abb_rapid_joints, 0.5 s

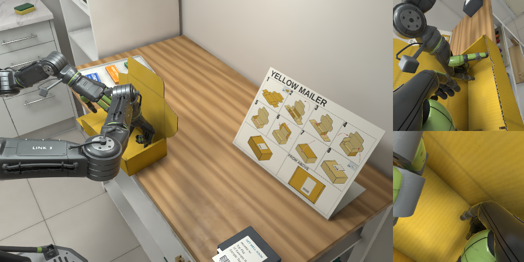R joints 75 23 -86 82 67 -81 48, 508 -81 900, -42 -13 -90, 89 15 -44, 70, tips 15 -12 123, 15 101 125, 6 44 75, -10 40 66, -22 39 60. L joints 38 33 -40 119 48 -71 -11, 468 61 978, 32 -4 -95, -43 88 -18, 73, tips 15 -3 124, 21 -91 125, 4 -90 125, -12 -91 121, -27 -91 108. Torso joints 461. Base. Camera 170 -977 1761, 42 64 -65, 83 -55 0
T_ROB_R: MoveAbsJ [75.2,23.3,-85.8,81.8,66.8,-81.0,47.9], vmax, fine, tool0;
T_ROB_R: g_MoveTo 69.7;
T_ROB_R: Set_thumb [15.3,-12.5,122.9];
T_ROB_R: Set_index [15.1,100.9,124.8];
T_ROB_R: Set_middle [5.9,43.5,74.6];
T_ROB_R: Set_ring [-10.3,40.3,66.3];
T_ROB_R: Set_little [-21.5,39.5,59.7];
T_ROB_L: MoveAbsJ [38.3,32.5,-40.2,119.0,48.0,-70.7,-10.7], vmax, fine, tool0;
T_ROB_L: g_MoveTo 72.8;
T_ROB_L: Set_thumb [14.6,-2.7,124.4];
T_ROB_L: Set_index [20.8,-90.6,125.0];
T_ROB_L: Set_middle [3.8,-90.4,125.4];
T_ROB_L: Set_ring [-12.2,-91.5,121.2];
T_ROB_L: Set_little [-27.0,-91.4,108.4];
Set_torso [461.4];
Set_base [0.0,0.0,0.0];

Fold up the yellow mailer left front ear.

T_ROB_R: MoveAbsJ [74.2,22.4,-86.6,79.0,68.8,-82.4,46.3], vmax, fine, tool0;
T_ROB_R: g_MoveTo 54.6;
T_ROB_R: Set_thumb [15.3,-13.1,123.0];
T_ROB_R: Set_index [16.5,91.6,126.8];
T_ROB_R: Set_middle [6.2,43.7,75.3];
T_ROB_R: Set_ring [-10.4,40.4,66.2];
T_ROB_R: Set_little [-21.0,38.6,58.8];
T_ROB_L: MoveAbsJ [24.7,43.1,-28.3,123.8,67.1,-54.9,-17.0], vmax, fine, tool0;
T_ROB_L: g_MoveTo 72.9;
T_ROB_L: Set_thumb [14.7,-2.7,124.4];
T_ROB_L: Set_index [20.8,-90.8,125.0];
T_ROB_L: Set_middle [3.8,-90.6,125.4];
T_ROB_L: Set_ring [-12.1,-91.6,121.2];
T_ROB_L: Set_little [-27.3,-92.8,107.9];
